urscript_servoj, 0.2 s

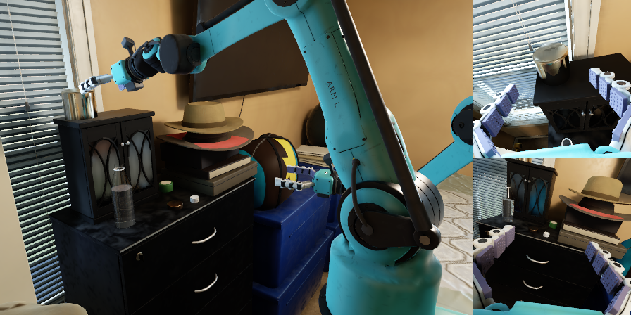R joints -47 73 138 90 53 90, 438 557 151, -17 99 0, 99 17 0, 116. L joints 79 27 107 -34 25 -143, 128 986 422, -6 94 -35, 100 6 0, 116. Torso joints 432. Camera -428 120 498, 78 55 -29, 57 -82 0
servoj([-0.8178, 1.2782, 2.4062, 1.5782, 0.9257, 1.5628]) # right
rq_move(0) # right
servoj([1.3789, 0.4754, 1.8634, -0.5993, 0.4302, -2.4973]) # left
rq_move(1) # left
set_torso([0.432])

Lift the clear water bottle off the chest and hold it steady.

servoj([-0.8189, 1.2792, 2.4048, 1.5764, 0.9236, 1.5641]) # right
servoj([1.3601, 0.4109, 1.9553, -0.5000, 0.5491, -2.5622]) # left
